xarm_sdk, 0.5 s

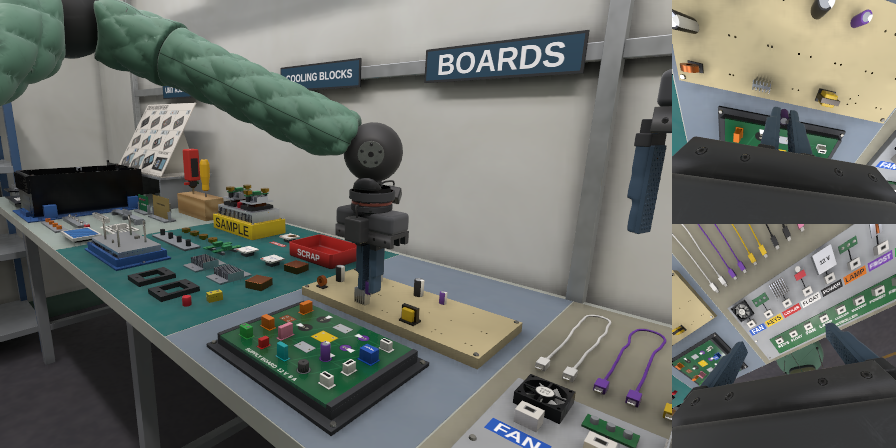R 740 8 231, 0 0 -100, 0 -100 0, 110. L 695 416 58, 1 0 -100, 28 -96 0, 12. Camera 332 -116 308, 48 85 -23, 87 -49 1
right.set_servo_cartesian([739.8, 7.5, 231.1, 179.9, 0.1, 0.0])
right.set_gripper_position(850)
left.set_servo_cartesian([694.8, 416.2, 58.1, 179.9, -0.4, 16.6])
left.set_gripper_position(89)

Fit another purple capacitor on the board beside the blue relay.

right.set_servo_cartesian([739.8, 7.9, 231.1, 179.9, 0.2, 0.0])
left.set_servo_cartesian([608.0, 337.4, 48.4, 179.8, 0.0, 16.5])
left.set_gripper_position(0)
